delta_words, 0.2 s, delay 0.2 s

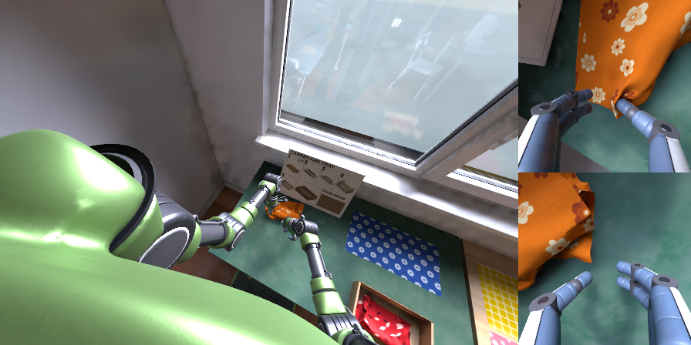R 162 972 263, 3 100 -3, 64 -4 -77, 33, tips 0 -26 146, 12 25 147, -12 24 147. L 65 958 413, 1 98 19, -5 19 -98, 34, tips 0 26 146, 12 -25 147, -12 -25 147. Base. Camera 1010, 0 83 56, 100 0 0

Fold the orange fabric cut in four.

R right 46 up 28 near 23 tipnear 1 ccw 10 open 1i500501500m500500500 L left 3 up 27 near 2 tipaway 4 ccw 6 close 1t500499500i500500500m500500500 B500500500
